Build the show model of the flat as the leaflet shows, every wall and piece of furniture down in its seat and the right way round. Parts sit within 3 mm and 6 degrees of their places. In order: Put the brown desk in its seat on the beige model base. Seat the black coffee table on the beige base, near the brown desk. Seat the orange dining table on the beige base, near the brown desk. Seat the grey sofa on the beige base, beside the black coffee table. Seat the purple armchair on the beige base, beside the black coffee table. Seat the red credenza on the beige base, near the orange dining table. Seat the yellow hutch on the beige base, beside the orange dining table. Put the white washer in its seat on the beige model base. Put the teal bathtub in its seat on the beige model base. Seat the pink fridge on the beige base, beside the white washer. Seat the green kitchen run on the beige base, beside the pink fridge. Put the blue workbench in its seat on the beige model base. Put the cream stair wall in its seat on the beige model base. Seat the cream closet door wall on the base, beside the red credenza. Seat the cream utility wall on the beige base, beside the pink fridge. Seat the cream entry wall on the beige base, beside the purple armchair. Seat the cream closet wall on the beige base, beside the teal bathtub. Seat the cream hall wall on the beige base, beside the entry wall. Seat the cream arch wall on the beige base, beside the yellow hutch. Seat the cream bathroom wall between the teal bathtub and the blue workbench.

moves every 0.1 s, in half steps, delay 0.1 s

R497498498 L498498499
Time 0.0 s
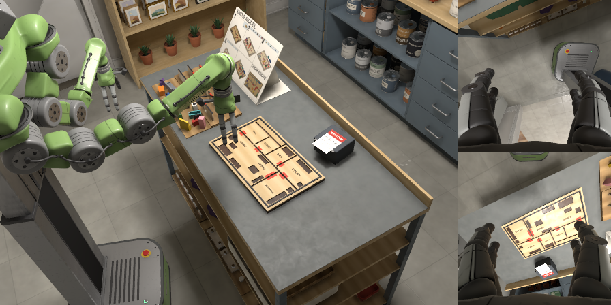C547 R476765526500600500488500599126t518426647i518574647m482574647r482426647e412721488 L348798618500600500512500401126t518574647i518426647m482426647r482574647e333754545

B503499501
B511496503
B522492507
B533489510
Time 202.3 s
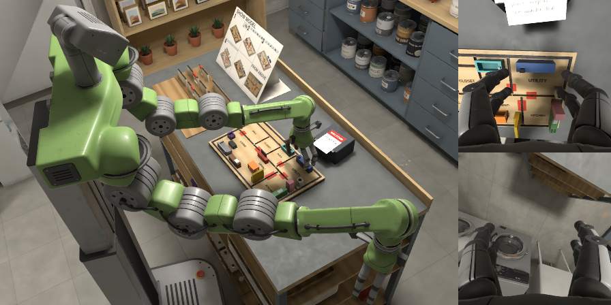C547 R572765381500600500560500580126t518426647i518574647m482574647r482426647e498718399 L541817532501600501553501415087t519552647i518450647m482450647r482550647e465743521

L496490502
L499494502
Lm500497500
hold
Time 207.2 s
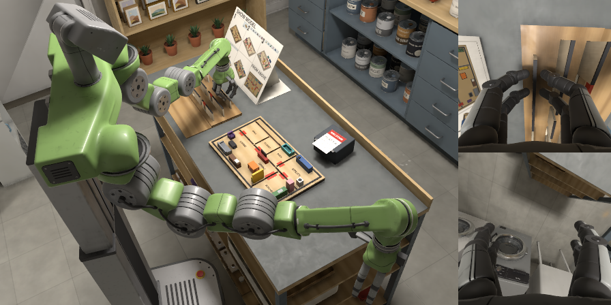C547 R572765381500600500560500580126t518426647i518574647m482574647r482426647e498718399 L468823638500600500412500453017t518516647i518484646m482484647r482516647e432747570

hold
hold
hold
Lt500494500i500504500m500505500r500495500
hold
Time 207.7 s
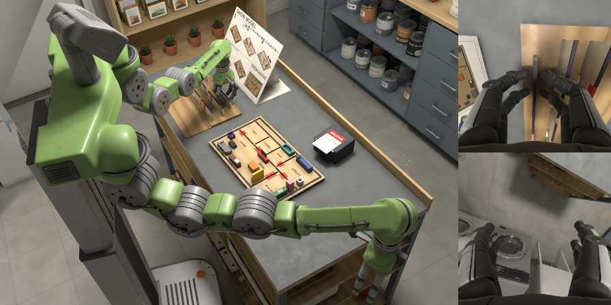C547 R572765381500600500560500580126t518426647i518574647m482574647r482426647e498718399 L468824638500600500412500453017t518516647i518484646m482484647r482516647e432748570

Lt500494500i500505500m500505500r500494500
Lt500494500i500505500m500505500r500494500
Lt500494500i500505500m500505500r500494500
Lt500499500i500505500m500501500r500494500
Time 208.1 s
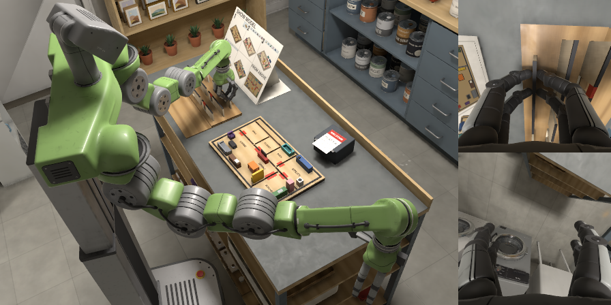C547 R572765381500600500560500580126t518426647i518574647m482574647r482426647e498718399 L468824638500600500412500453005t518509647i518489647m482489647r482510647e432748570

Lt500495497i500507497m500508496r500493497
Lt500489494i500514493m500516492r500486492
Lt500485492i500520489m500522489r500481489
Li500519490m500520490
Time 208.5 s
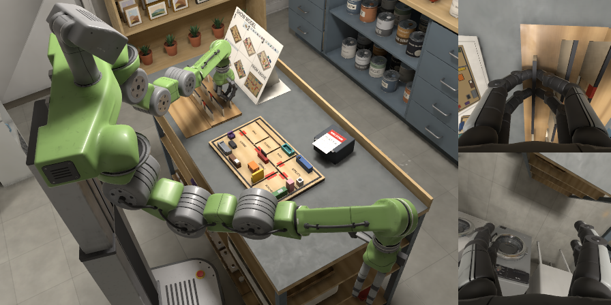C547 R572765381500600500560500580126t518426647i518574647m482574647r482426647e498718399 L468824638500600500412500453002t518508647i518490647m482490647r482508647e432748570

hold
hold
L498484499
L500468497
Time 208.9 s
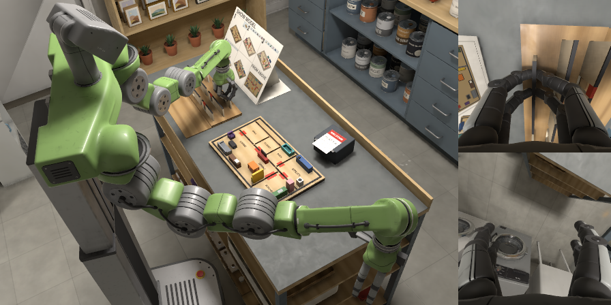C547 R572765381500600500560500580126t518426647i518574647m482574647r482426647e498718399 L468824638500600500412500453000t518507646i518491646m482491646r482507646e432748570

L502444491
L510426480
L530422457
L550434432500498500500e516496458
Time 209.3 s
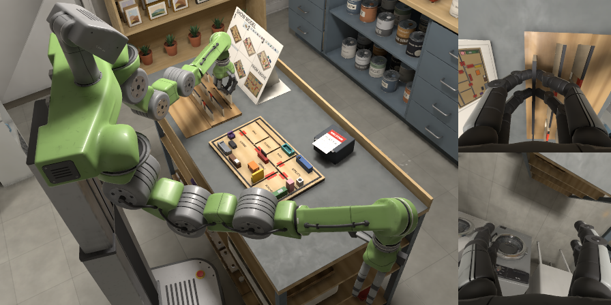C547 R572765381500600500560500580126t518426647i518574647m482574647r482426647e498718399 L470812635500600501412500453000t518507646i518491646m482491646r482507646e432746568

L567456409e524508449
L577472397500496500500
L580486392
L581492390498496499500
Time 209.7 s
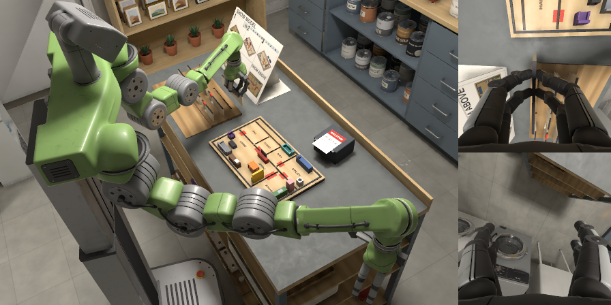C547 R572765381500600500560500580126t518426647i518574647m482574647r482426647e498717399 L485803616500600502413501451000t518507646i518491646m482491646r482507646e436747557

L582494391498496499500
L580496394
L577502395498496499500
L573510399
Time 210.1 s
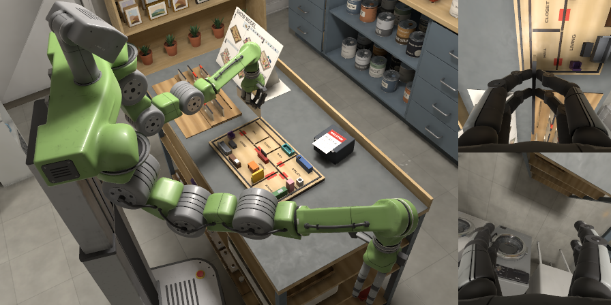C547 R572765381500600500560500580126t518426647i518574647m482574647r482426647e498718399 L502803594500600502414501449000t518507646i518491646m482491646r482507646e441747546

L565522414500498500500
L553534427500498500500
L538546448
L525552466500498497500
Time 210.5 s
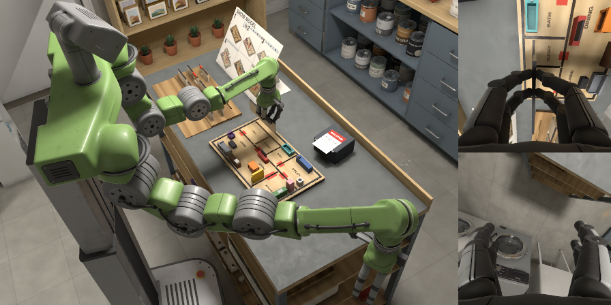C547 R572765381500600500560500580126t518426647i518574647m482574647r482426647e498718399 L515809576500600502415501447000t518507646i518491646m482491646r482507646e447747538

L512548481
L502538491
L498522499
L497512500
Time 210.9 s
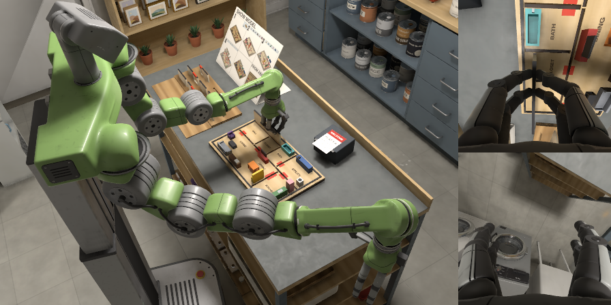C547 R572765381500600500560500580126t518426647i518574647m482574647r482426647e497718399 L518818572500600502415501447000t518507646i518491646m482491646r482507646e449750536

hold
hold
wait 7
L497498503t500487494
hold
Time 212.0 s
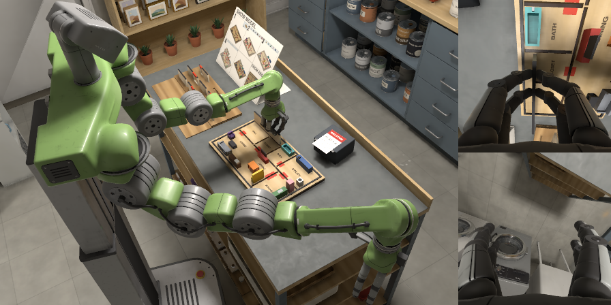C547 R572765381500600500560500580126t518426647i518574647m482574647r482426647e498718399 L518819572501600502415502447000t518507646i518491646m482491646r482507646e449751536

hold
hold
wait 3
L496504499500502500500
L497508497
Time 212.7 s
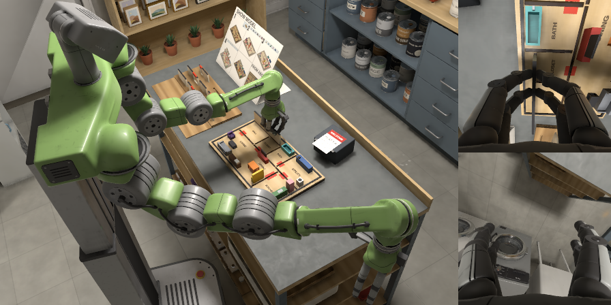C547 R572765381500600500560500580126t518426647i518574647m482574647r482426647e498718399 L518819573501600502415502447000t518507646i518491646m482491646r482507646e449751537

L498508499
L499506502
L497508500
L497508500
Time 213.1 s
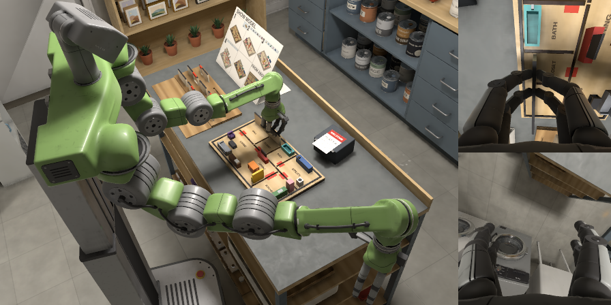C547 R572765381500600500560500580126t518426647i518574647m482574647r482426647e498718399 L518821572501600502415502447000t518507646i518491646m482491646r482507646e449752536

L497506500
L496506502
hold
hold
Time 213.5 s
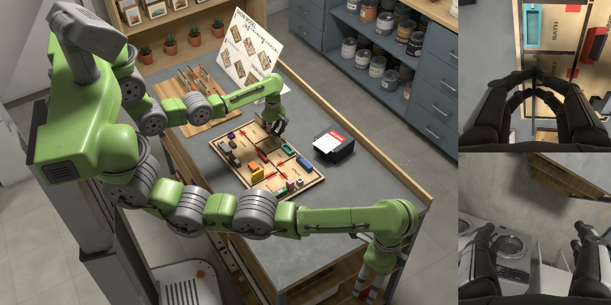C547 R572765381500600500561500580126t518426647i518574647m482574647r482426647e497718399 L519822572501600502415502447000t518507646i518491646m482491646r482507646e449752536

hold
L497498500498502499500e502490501
L497494500500502497500
L497492500
hold
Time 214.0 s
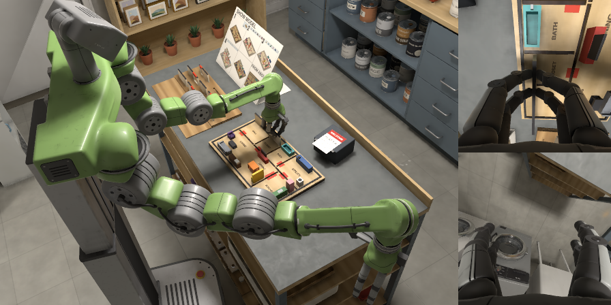C547 R572765381500600500560500580126t518426647i518574647m482574647r482426647e498717399 L519822572502600502414502448000t518507646i518491646m482491646r482507646e448751536

L497498500
hold
L499502502498500499500
L497502503
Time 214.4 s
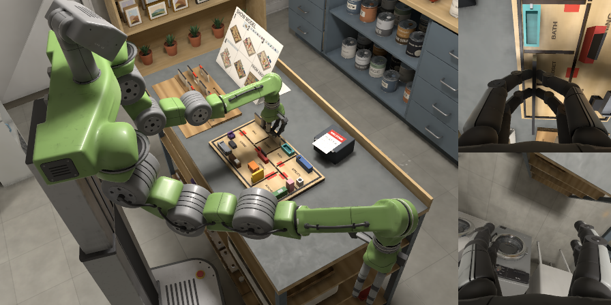C547 R572765381500600500560500580126t518426647i518574647m482574647r482426647e497717399 L518822572502600502415503448000t518507646i518491646m482491646r482507646e448751536

L496504502497500500500
L496504502498500499500
L496502502498500499500
hold
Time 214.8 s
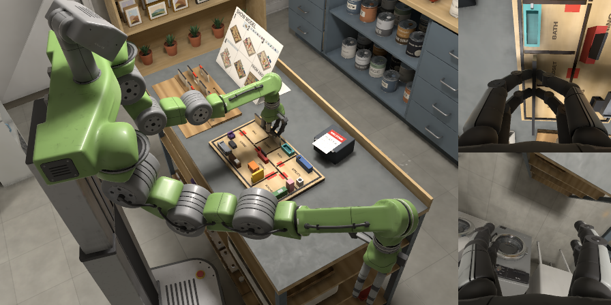C547 R572765381500600500560500580126t518426647i518574647m482574647r482426647e497717399 L518823573503600500415503448000t518507646i518491646m482491646r482507646e448751537

L497502500
hold
hold
L497504500t500493497i500510496m500510496r500490496
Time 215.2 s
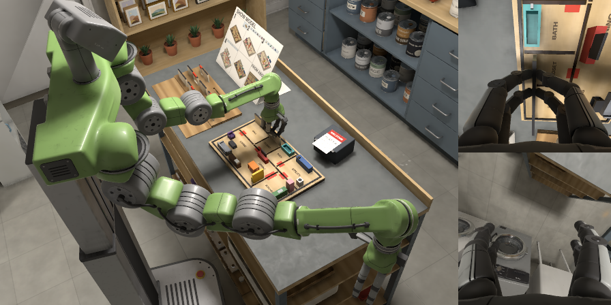C547 R572765381500600500560500580126t518426647i518574647m482574647r482426647e497717399 L518823573503600500415502448000t518507646i518491646m482491646r482507646e448751537

Lt499500500i500501500m500501500r500499500
Lt500501500i500499500m500499500r500501500
Lt500502500i500499500m500499500r500501500
L496500502i500498499m500498499r500502499
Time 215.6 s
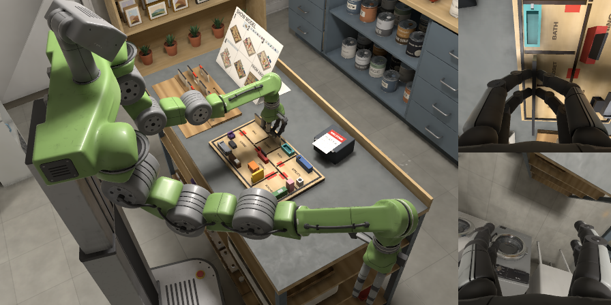C547 R572765381500600500560500580126t518426647i518574647m482574647r482426647e497717399 L518823572503600500415503448004t518509647i518489647m482489647r482509647e448751537

L497494500t500502500i500498500m500498500r500502500
L497484500t500507500i500494500m500494500r500507500
L496474502i500495500m500495500
L484462512i500497500m500497500
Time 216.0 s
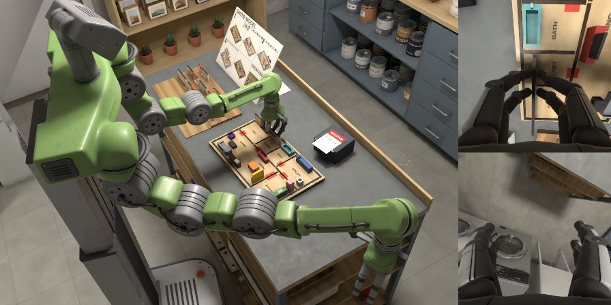C547 R572765381500600500560500580126t518426647i518574647m482574647r482426647e497717399 L518822573503600500415502448010t518512647i518486646m482487646r482512647e448751537

L471456527
L448464550
L429476571499502502500
L415488585
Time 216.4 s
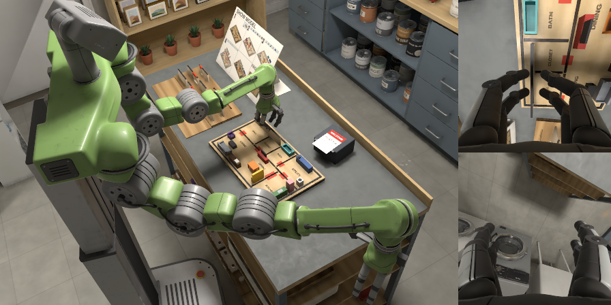C547 R572765381500600500560500580126t518426647i518574647m482574647r482426647e497717399 L512814578503600500415503448017t518517647i518483646m482484646r482517647e444750538

L409496591500504503500
L407502591
L409504591502502501500
L409504591502502501500
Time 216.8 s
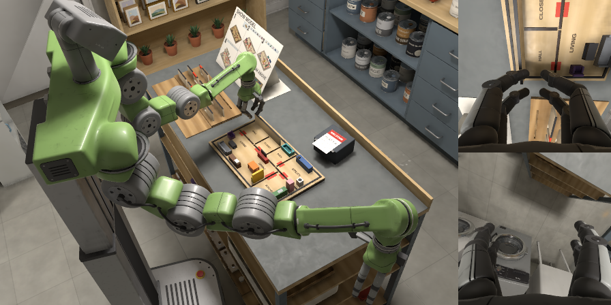C547 R572765381500600500560500580126t518426647i518574647m482574647r482426647e497717399 L494813597502600500413501450017t518517647i518483646m482484646r482517647e436750544

L411502589502502501500
L409502591502502501500
L409506588500504503500
L413506583
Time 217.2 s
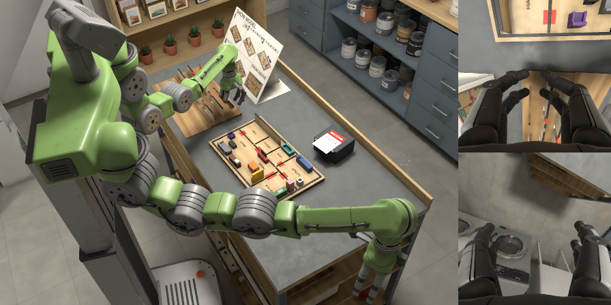C547 R572765381500600500560500580126t518426647i518574647m482574647r482426647e498717399 L475814617502600500413501451017t518517647i518483646m482484646r482517647e430750553

L420506579502502501500
L432508568
L445508553
L460510537502502501500
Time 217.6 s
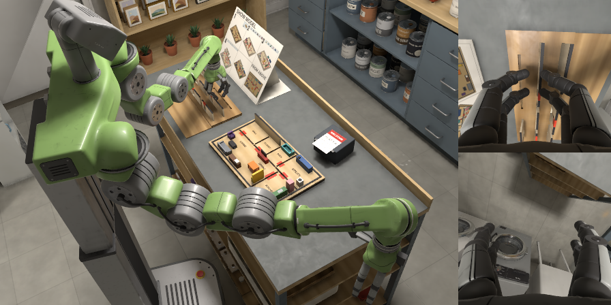C547 R572765381500600500560500580126t518426647i518574647m482574647r482426647e498717399 L458816634501600499412500453017t518517647i518483646m482484646r482517647e426748564

L473510524
L484508512
L493504505
L497502500
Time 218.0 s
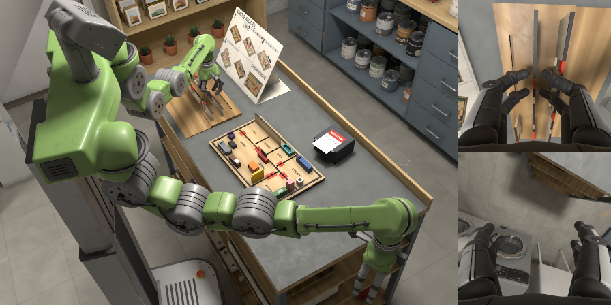C547 R572765381500600500560500580126t518426647i518574647m482574647r482426647e498717399 L452818640500600499411500454017t518517647i518483646m482484646r482517647e424747569

hold
hold
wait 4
L498498496
L500498494
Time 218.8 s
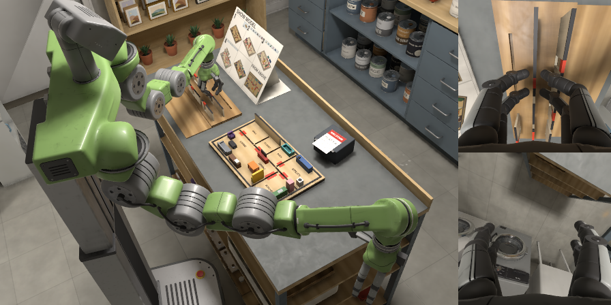C547 R572765381500600500560500580126t518426647i518574647m482574647r482426647e498717399 L452818640500600500411500454017t518517647i518483646m482484646r482517647e424747569

L500498497
hold
hold
L498508499
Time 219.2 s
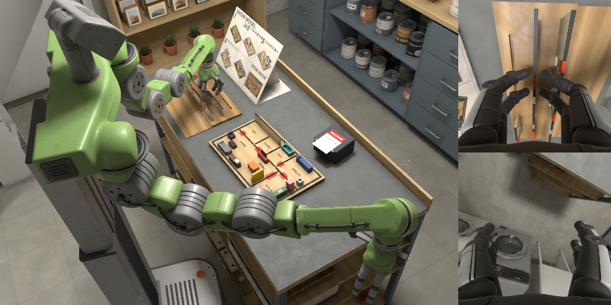C547 R572765381500600500560500580126t518426647i518574647m482574647r482426647e498717399 L452818640500600500411500454017t518517647i518483646m482484646r482517647e424747568

L498516499
L498522499
L497522500
L498516499
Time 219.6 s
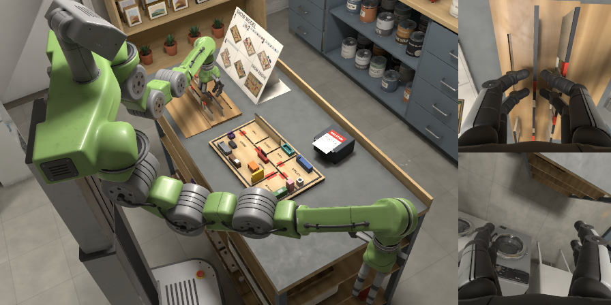C547 R572765381500600500560500580126t518426647i518574647m482574647r482426647e498717399 L452822640500600500411500454017t518517647i518483646m482484646r482517647e424748569

L498508499
hold
Re503496500 Le503508500
hold
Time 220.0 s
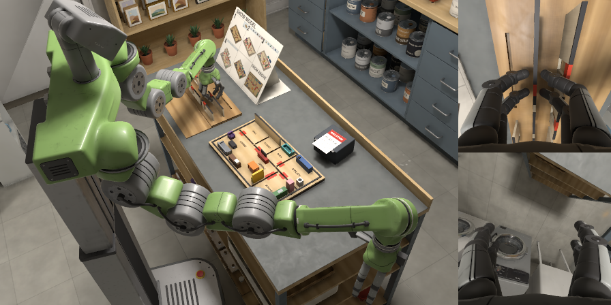C547 R572765381500600500560500580126t518426647i518574647m482574647r482426647e498717399 L452824640500600500411500454017t518517647i518483646m482484646r482517647e424748569

hold
Lt500497500i500502500m500502500r500497500
L498498499500498500500t500494500i500504500m500504500r500495500
Li500504500m500504500r500495500
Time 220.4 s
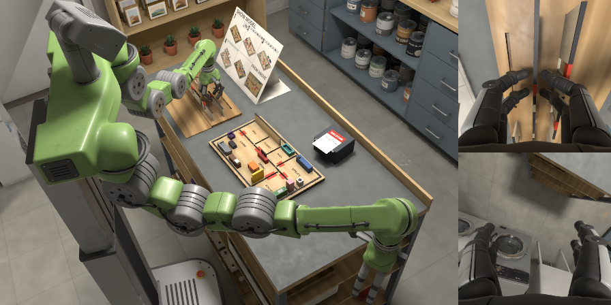C547 R572765381500600500561500580126t518426647i518574647m482574647r482426647e497717399 L452824640500600500411500454016t518516647i518484646m482484646r482516647e424749569

Lt500494500i500504500m500504500r500495500
Lt500494500i500504500m500504500r500495500
Lt500494500i500504500m500505500r500495500
Lt500499500i500502500m500501500r500495500
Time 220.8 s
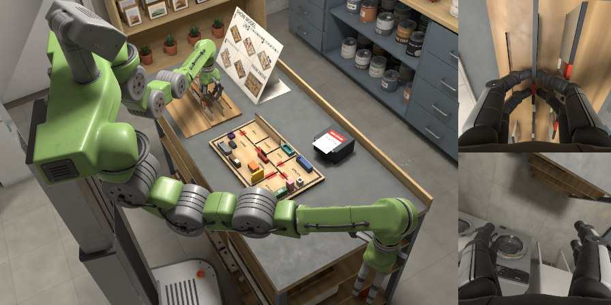C547 R572765381500600500560500580126t518426647i518574647m482574647r482426647e497717399 L452824640500600500412500453005t518509647i518488647m482488647r482510647e424749569

Lt500496498i500504498m500505498r500496498
Lt500491495i500512494m500512494r500489494
Lt500486493i500519491m500519491r500483491
Lt500485492i500520490m500520490r500482490
Lt500486493
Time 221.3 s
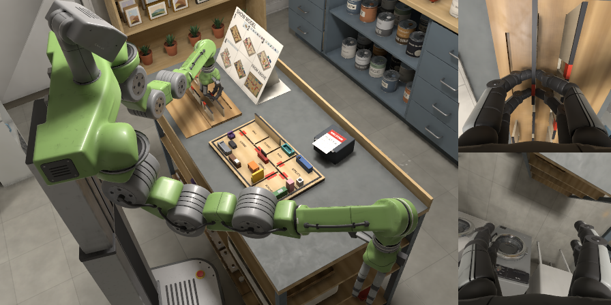C547 R572765381500600500560500580126t518426647i518574647m482574647r482426647e497717399 L452824640500600500412500453000t518506646i518490646m482490646r482507646e424749569

Li500519491r500483491
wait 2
L498486499
L500470497
L502448491
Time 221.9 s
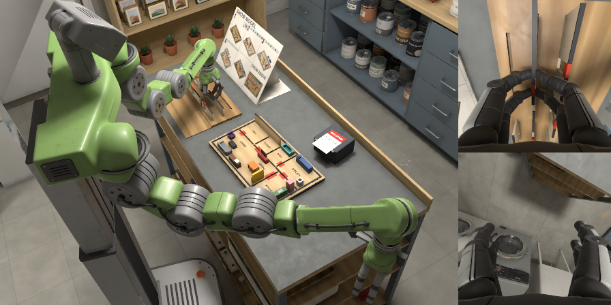C547 R572765381500600500560500580126t518426647i518574647m482574647r482426647e497717399 L452823640500600500412500453000t518506646i518490646m482490646r482507646e424749569

L507430483
L521426458
L537436434
L552454410499498502500
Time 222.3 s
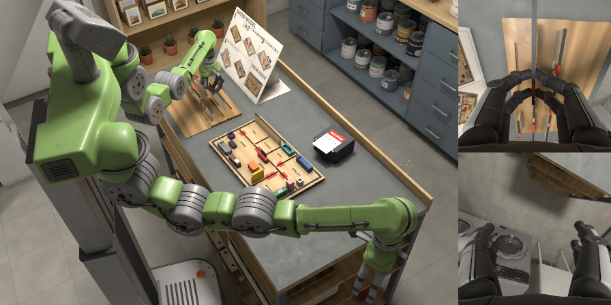C547 R571765381500600500560500580126t518426647i518574647m482574647r482426647e497717399 L456809634500600500412500453000t518506646i518490646m482490646r482507646e424747564

L561470397499496502500e513510434
L565486387e510516431
L565492387498498499500
L567496388498496499500
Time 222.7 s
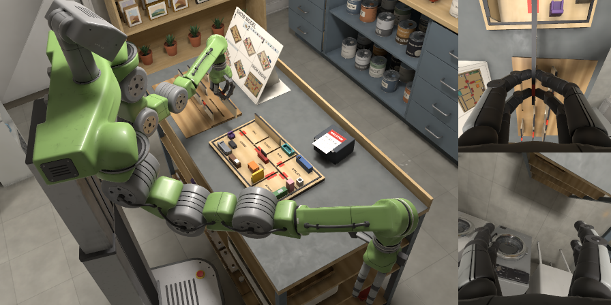C547 R572765381500600500561500580126t518426647i518574647m482574647r482426647e497717399 L469803613500600501413500452000t518506646i518490646m482490646r482507646e426749550

L567496388
L567496388497498500500
L565496387497498500500
L565500390
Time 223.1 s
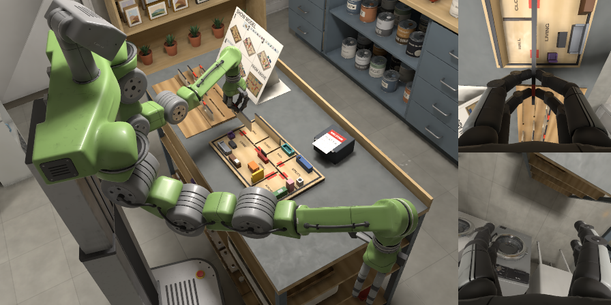C547 R572765381500600500560500580126t518426647i518574647m482574647r482426647e497717399 L483803589500600501414500450000t518506646i518490646m482490646r482507646e427749537

L563504393498496499500
L558514401
Re503496500 L551524412e518512476
L538532432
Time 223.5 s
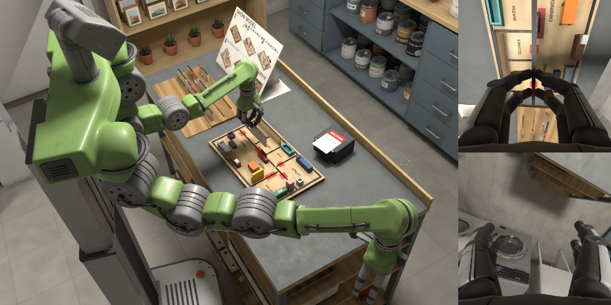C547 R572765381500600500560500580126t518426647i518574647m482574647r482426647e497717399 L496804567499600501415500448000t518506646i518490646m482490646r482507646e429749529

L527540452498498499500
L515538474
L506534487
L500520497498500499500
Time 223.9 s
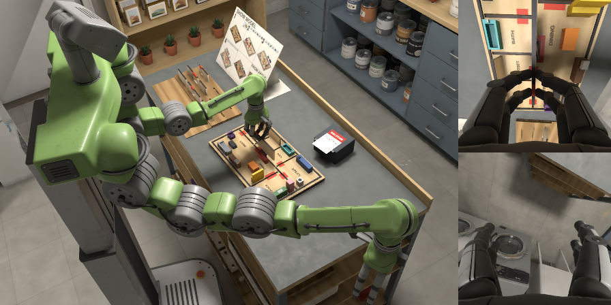C547 R572765381500600500560500580126t518426647i518574647m482574647r482426647e497716399 L502812558500600501415500447000t518506646i518490646m482490646r482507646e431752526

L497510500
hold
hold
hold
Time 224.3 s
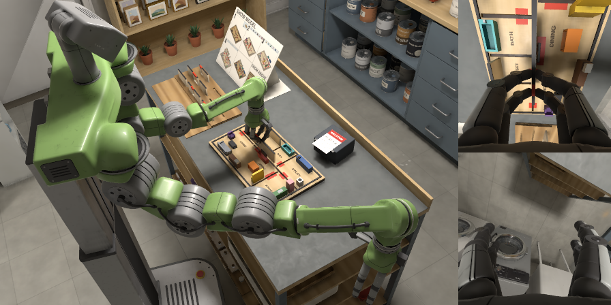C547 R572765381500600500560500580126t518426647i518574647m482574647r482426647e497716399 L502815558500600500415500447000t518506646i518490646m482490646r482507646e431753526

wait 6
L497500503
hold
hold
Li500520490r500484492
hold
L497500500
L497508500498502499500
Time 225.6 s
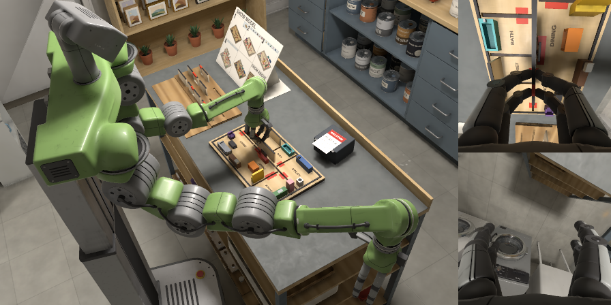C547 R572765381500600500560500580126t518426647i518574647m482574647r482426647e497716399 L502815558500600500415500447000t518506646i518490646m482490646r482507646e431753526

L497516500
L497518500
L497518500
L499512502497500497500
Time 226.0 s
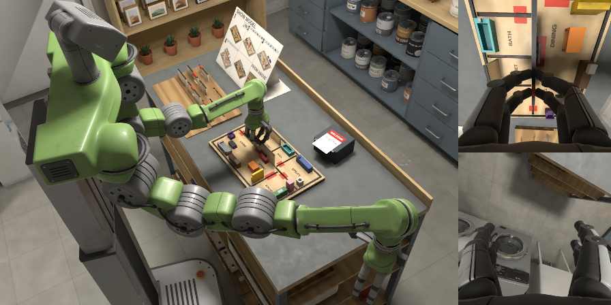C547 R572765381500600500560500580126t518426647i518574647m482574647r482426647e497716399 L502818558500600500415500448000t518506646i518490646m482490646r482507646e431754526

L497508503495500496500
L496506502
L497506500
L497506500
